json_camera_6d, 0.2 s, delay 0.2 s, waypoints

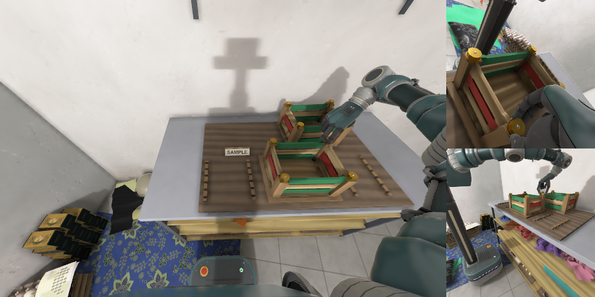R 418 -38 582, 1 64 77, -87 39 -31, 18, tips 13 30 124, 24 63 125, 6 63 125, -10 40 63, -21 39 57. Base. Camera 1393, -1 -64 -77
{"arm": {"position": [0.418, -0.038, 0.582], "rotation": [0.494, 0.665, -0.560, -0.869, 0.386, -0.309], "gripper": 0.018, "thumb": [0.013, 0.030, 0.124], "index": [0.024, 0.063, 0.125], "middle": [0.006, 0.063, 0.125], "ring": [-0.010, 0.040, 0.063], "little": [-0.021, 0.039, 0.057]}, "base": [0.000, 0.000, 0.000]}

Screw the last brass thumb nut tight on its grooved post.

{"arm": {"position": [0.418, -0.038, 0.581], "rotation": [0.149, 0.761, -0.631, -0.989, 0.121, -0.089], "gripper": 0.003, "thumb": [0.017, 0.052, 0.116], "index": [0.022, 0.052, 0.122], "middle": [0.006, 0.053, 0.121], "ring": [-0.010, 0.040, 0.060], "little": [-0.020, 0.040, 0.055]}, "base": [0.000, 0.000, -0.001]}
